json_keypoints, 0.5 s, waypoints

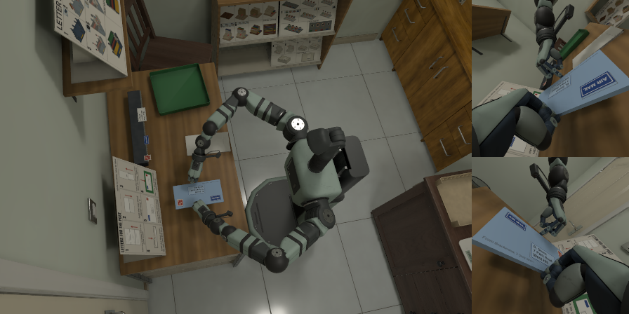R 558 -94 915, 14 25 -96, 44 85 29, 0, tips 18 37 67, 15 38 104, 5 36 62, -8 33 55. L 559 33 917, 15 -25 -96, -47 83 -29, 0, tips 18 -37 68, 15 -38 104, 5 -37 63, -8 -34 55. Base. Camera 587 453 2589, -13 -35 -93, -98 19 7
{"right": {"points": [541.1, -124.9, 1030.2, 554.0, -102.8, 912.6, 562.8, -85.9, 918.4], "thumb": [18.0, 37.0, 67.4], "index": [14.7, 38.4, 104.0], "middle": [5.2, 36.2, 62.1], "ring": [-8.2, 33.4, 55.4]}, "left": {"points": [541.8, 62.3, 1031.7, 554.8, 41.0, 913.9, 564.2, 24.3, 919.7], "thumb": [18.0, -37.0, 67.6], "index": [14.9, -37.7, 103.7], "middle": [4.9, -36.7, 62.9], "ring": [-8.2, -33.6, 55.2]}, "base": [0.0, 0.0, 0.000]}

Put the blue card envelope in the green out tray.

{"right": {"points": [540.0, -118.6, 1032.0, 553.0, -96.0, 914.4, 561.7, -79.0, 920.3], "thumb": [18.5, 37.2, 68.1], "index": [11.7, 55.9, 107.5], "middle": [5.0, 36.7, 62.8], "ring": [-8.3, 33.1, 55.7]}, "left": {"points": [540.5, 60.4, 1033.1, 553.6, 38.1, 915.5, 562.9, 21.4, 921.4], "thumb": [18.4, -37.3, 68.2], "index": [11.8, -55.0, 107.7], "middle": [5.1, -36.8, 62.7], "ring": [-8.2, -33.6, 55.1]}, "base": [0.0, -10.1, 0.000]}
